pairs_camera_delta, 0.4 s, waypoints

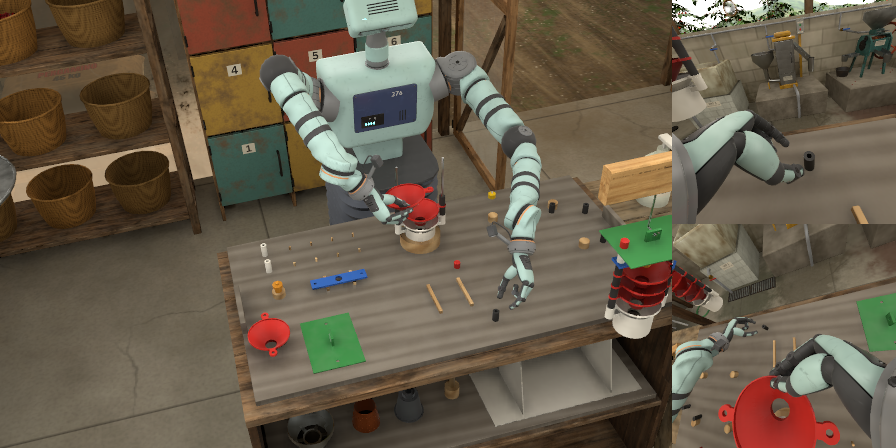R 167 -34 1719, 83 -1 56, 10 99 -13, 0, tips 12 34 105, 20 42 105, 6 43 106. L 405 180 1727, -45 84 31, -48 -52 71, 18, tips 12 -18 105, 13 -61 105, 5 -36 62. Base. Camera 1306, -8 -78 -62

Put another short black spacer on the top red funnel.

R: position x=+21 y=-88 z=+13 rotation rx=-0.1 ry=-5.3 rz=-3.9 grip=+1 thumb thumb_x=+1 thumb_y=+10 thumb_z=-4 index index_x=-2 index_y=-5 index_z=-2 middle middle_x=-1 middle_y=-5 middle_z=-3 | L: position x=+0 y=+0 z=+0 grip=+1 thumb thumb_x=+0 thumb_y=-1 thumb_z=+0 index index_x=+0 index_y=+0 index_z=+0 middle middle_x=+0 middle_y=+0 middle_z=+0 | base forward=+0 left=+0 turn_left=+0.0
